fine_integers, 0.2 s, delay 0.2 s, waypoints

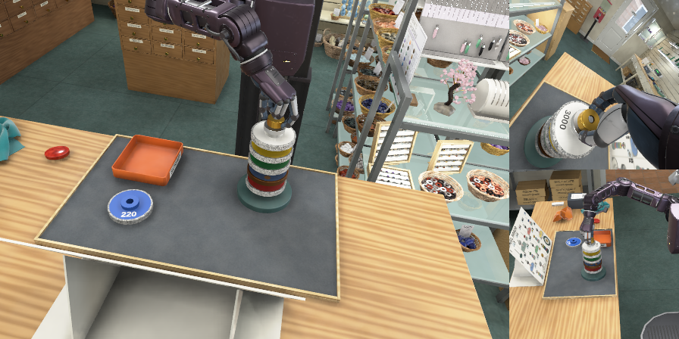R 535 30 236, 0 -1 -100, 30 95 -1, 36, tips 14 14 104, 20 64 105, 5 63 106, -8 33 50, -18 33 45. Base. Camera 1192 36 661, -75 -4 -66, -14 99 10
53464,2952,23618,-4841,-31002,119,3627,1367,1438,10444,1975,6395,10533,467,6255,10551,-792,3308,5014,-1800,3310,4516,0,0,0

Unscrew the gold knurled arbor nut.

53226,3052,23660,-17570,-25972,15,4149,1340,1190,10454,1990,6610,10540,467,6609,10556,-789,3395,5512,-1803,3309,4637,-18,-22,-7
